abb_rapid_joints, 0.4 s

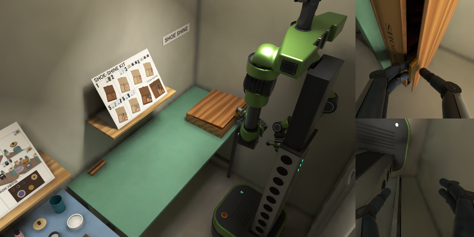R joints -11 -45 87 33 -63 68, -16 -212 752, -18 -22 -96, 31 -94 16, 100, tips 0 -59 146, 12 58 147, -12 58 147. L joints -80 -1 69 -110 -67 -45, 340 -202 952, 74 -44 -51, 57 2 82, 18, tips 0 18 145, 12 -17 147, -12 -17 147. Torso joints 808. Base. Camera -301 1261 2240, 48 -59 -66, -77 -63 0
T_ROB_R: MoveAbsJ [-11.2,-44.6,86.8,33.2,-62.9,68.1], vmax, fine, tool0;
T_ROB_R: g_MoveTo 99.6;
T_ROB_R: Set_thumb [0.0,-59.0,145.9];
T_ROB_R: Set_index [11.5,58.0,147.1];
T_ROB_R: Set_middle [-11.5,57.5,146.9];
T_ROB_L: MoveAbsJ [-80.5,-1.5,68.6,-109.9,-67.2,-45.2], vmax, fine, tool0;
T_ROB_L: g_MoveTo 17.8;
T_ROB_L: Set_thumb [0.0,17.9,145.4];
T_ROB_L: Set_index [11.5,-17.3,146.5];
T_ROB_L: Set_middle [-11.5,-16.7,147.0];
Set_torso [807.9];
Set_base [0.0,0.0,0.0];

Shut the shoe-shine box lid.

T_ROB_R: g_MoveTo 99.7;
T_ROB_R: Set_thumb [0.0,-59.2,145.9];
T_ROB_R: Set_index [11.5,58.4,147.0];
T_ROB_R: Set_middle [-11.5,57.4,146.8];
T_ROB_L: MoveAbsJ [-81.3,1.5,59.4,-113.6,-71.1,-39.5], vmax, fine, tool0;
T_ROB_L: g_MoveTo 16.6;
T_ROB_L: Set_thumb [0.0,18.0,145.3];
T_ROB_L: Set_index [11.5,-18.1,147.2];
T_ROB_L: Set_middle [-11.5,-14.2,145.6];
